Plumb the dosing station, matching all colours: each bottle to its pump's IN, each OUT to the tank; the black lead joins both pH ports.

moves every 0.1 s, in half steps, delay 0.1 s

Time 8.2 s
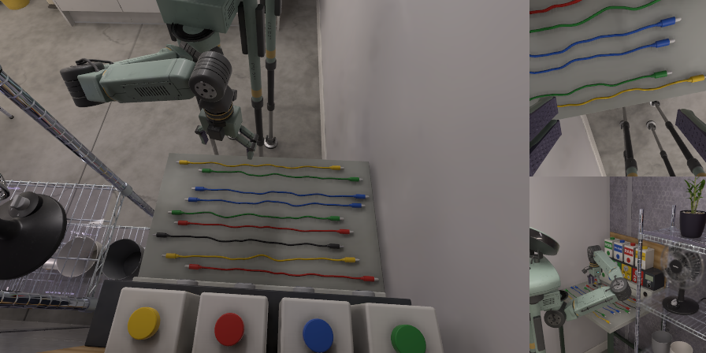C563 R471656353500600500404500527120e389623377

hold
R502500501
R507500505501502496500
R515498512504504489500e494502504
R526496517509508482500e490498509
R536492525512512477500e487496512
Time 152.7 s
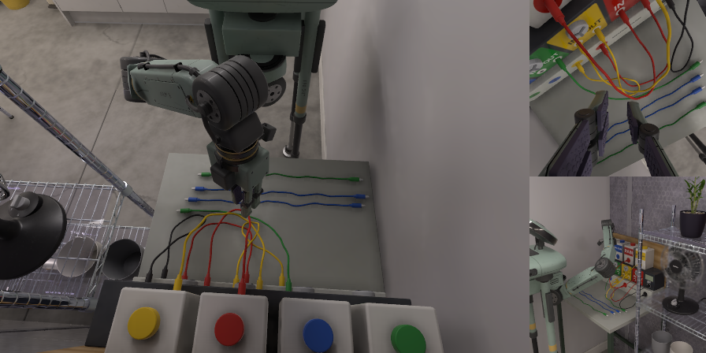C563 R484624302499599484423509563022e431609368

R386512545504538483500e440534579
R390514544502538486500e448534578
R398534541505540489500e454538576
R413564534505540493500e461542567
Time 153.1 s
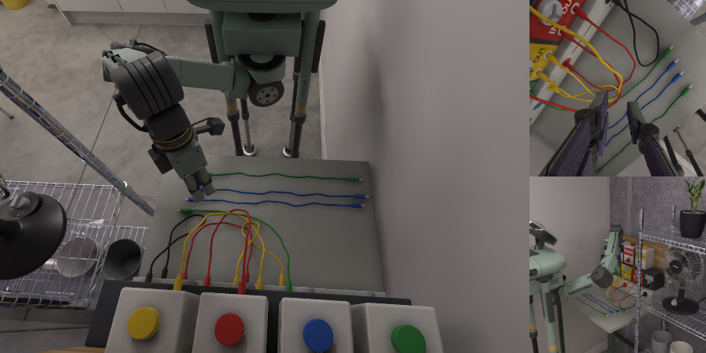C563 R457628313507599487448515584021e415618389

R428590526508540497500e469534570
R436600525508542499500e475530569
R440602525506542501500e479536561
R446604522504540504500e480542555
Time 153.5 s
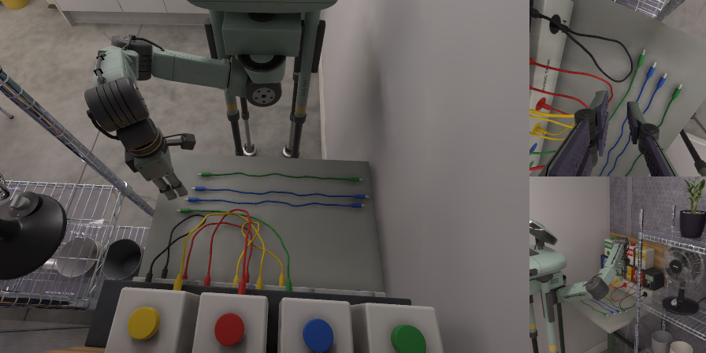C563 R443644318506599489473512596022e411623400

R456610517505532508500e484540540
R471616513507518509500e487540524
R485608508509508513500e492528501
R494590503512504515500e496514486
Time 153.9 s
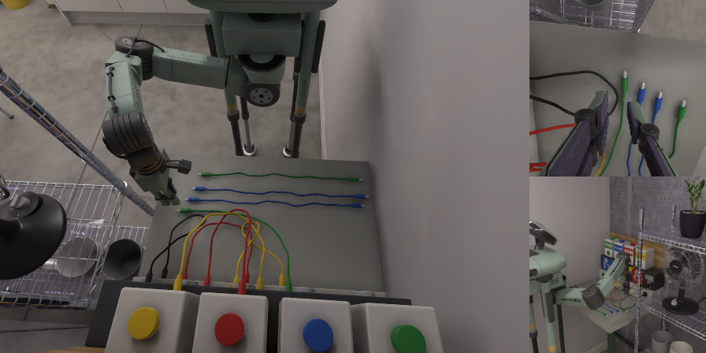C563 R434671322499600494495506600022e407634409

R500556500509502511500
R500526500
R500504500502500502500
hold
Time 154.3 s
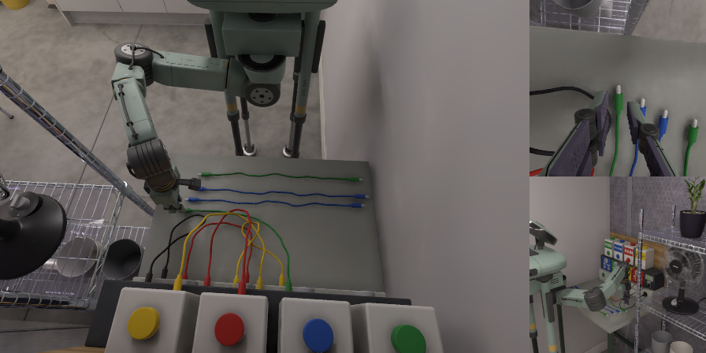C563 R433682322492600499497501600021e407635406

hold
R492522501
R486542500500498500500
R488550499
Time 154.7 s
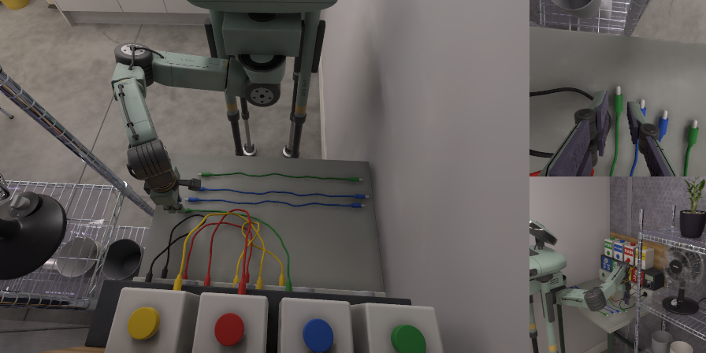C563 R433683322492600500497500600022e406635406

R494544501
R504534502
R514524500e498506500
R524514501e501498492
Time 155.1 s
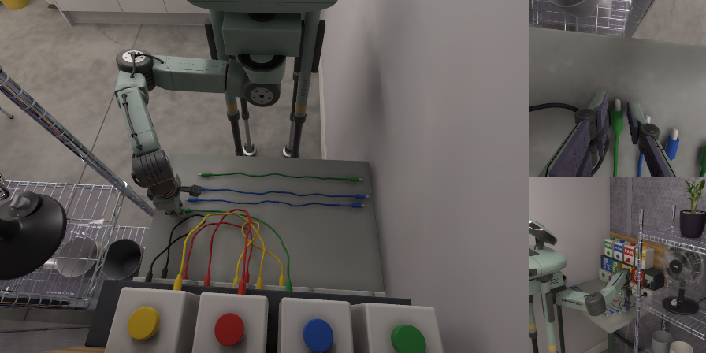C563 R431692322492600500496500600021e405641407

R530504501e501498490
R530502501e501498490
R524502501e501498492
R514502500e501498494
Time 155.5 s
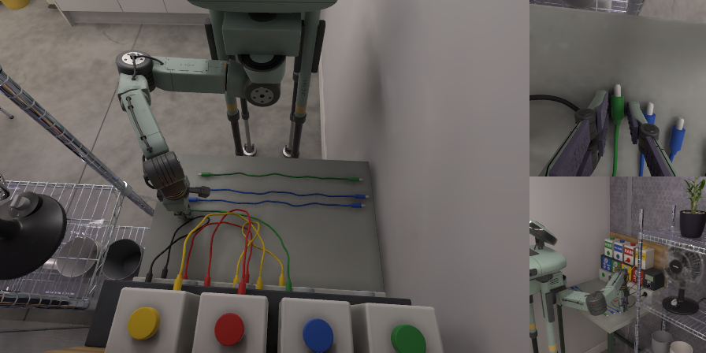C563 R437694323491600499496500600021e405640405

hold
hold
R502502500500500498479
hold
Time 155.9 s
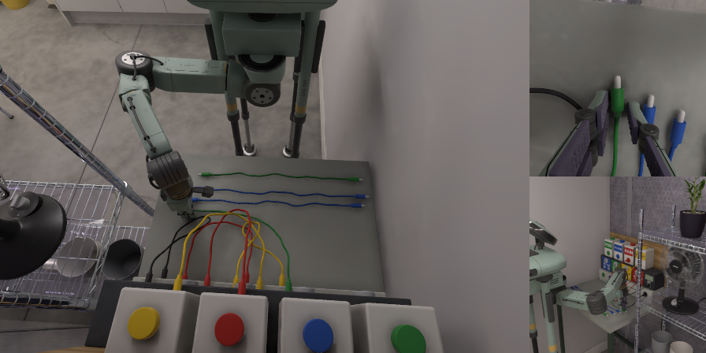C563 R438694323492600499496500600021e405640405

hold
hold
hold
hold
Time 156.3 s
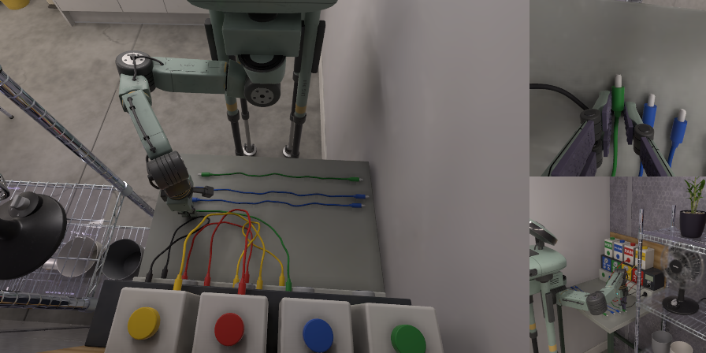C563 R439694323492600499496501600013e405640405

hold
hold
hold
hold
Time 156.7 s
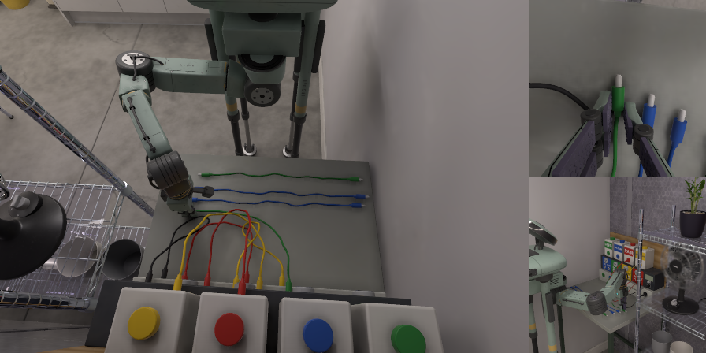C563 R439694323492600499496500600012e405640405

hold
R500472500
R500442500
R500412500
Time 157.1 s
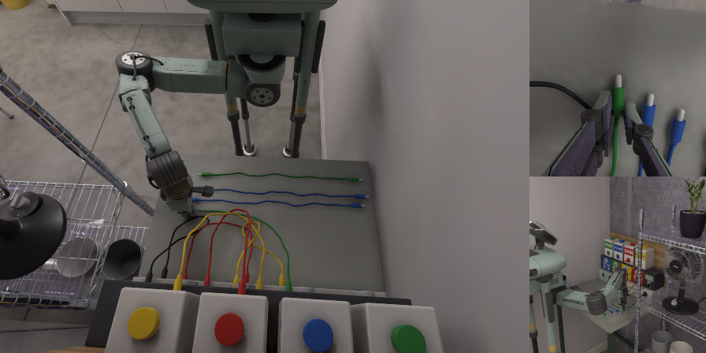C563 R439690323492600499496501600012e406638405

R500392500e515444494
R506384499502498502500e519436490
R518384498502496500500e520440484
R536384498498486496500e518452484
